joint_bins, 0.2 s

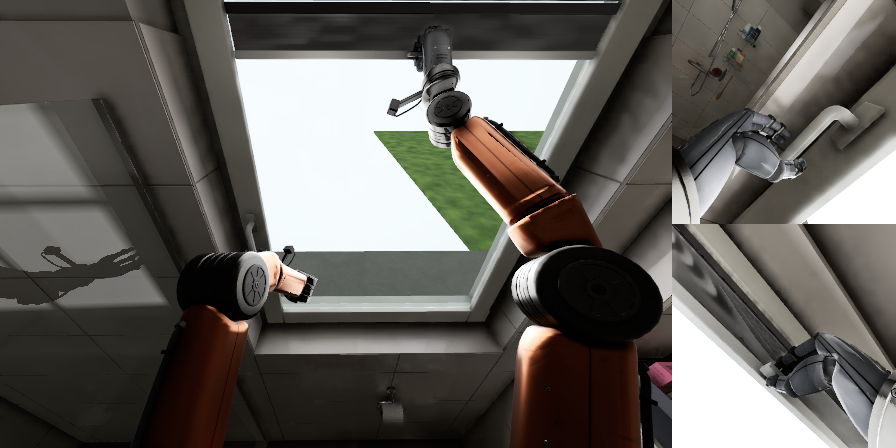R joints 14 39 64 49 -6 -23 -61, 677 -182 2059, 100 3 5, -5 -2 100, 5, tips 12 26 105, 17 43 105, 3 44 102, -10 43 101. L joints -17 55 -13 93 67 -85 54, 633 259 1547, 93 38 2, 38 -93 1, 35, tips 13 -16 104, 18 -63 105, 3 -64 105, -10 -64 102. Torso joints 587. Camera 71 0 1998, 85 -1 -53, -1 -100 0

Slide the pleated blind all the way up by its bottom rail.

137 119 129 145 134 120 130 54 128 122 128 128 137 128 128 135 129 128 133 128 132 132 127 117 127 133 123 90 128 127 128 128 131 128 128 131 128 128 132 128 128
